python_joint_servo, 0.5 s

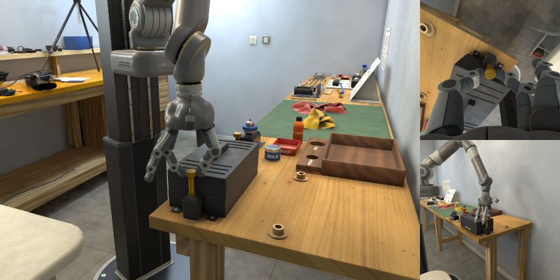R joints 5 46 -24 113 28 34 68, 507 -209 131, 0 0 -100, -67 -74 0, 19, tips 0 -22 176, 30 96 176, 0 20 178, -30 100 175. Torso joints 983. Base. Camera 1079 -689 440, -69 66 -30, 69 72 0
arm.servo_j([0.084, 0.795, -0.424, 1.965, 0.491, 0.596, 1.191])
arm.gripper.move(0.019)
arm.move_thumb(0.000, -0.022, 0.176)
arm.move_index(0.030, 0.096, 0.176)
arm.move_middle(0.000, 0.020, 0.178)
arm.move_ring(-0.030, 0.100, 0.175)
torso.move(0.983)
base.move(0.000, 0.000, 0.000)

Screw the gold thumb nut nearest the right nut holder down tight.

arm.servo_j([0.016, 0.819, -0.510, 1.966, 0.589, 0.644, 1.437])
arm.gripper.move(0.004)
arm.move_thumb(0.000, -0.011, 0.171)
arm.move_index(0.030, 0.094, 0.177)
arm.move_middle(0.000, 0.006, 0.173)
arm.move_ring(-0.030, 0.099, 0.175)
